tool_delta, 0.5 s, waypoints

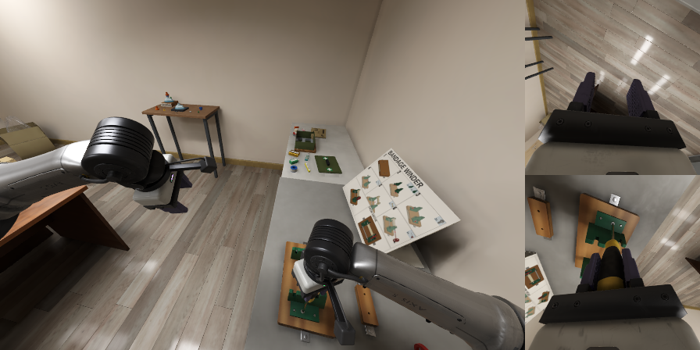R 117 460 170, 0 100 0, -95 0 -31, 31. L -192 284 296, 8 91 40, 4 40 -92, 52. Base. Head 29 37. Camera 653, 0 60 80, 100 0 0

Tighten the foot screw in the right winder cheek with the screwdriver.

R502499505500499634469 L500500500 B500500500
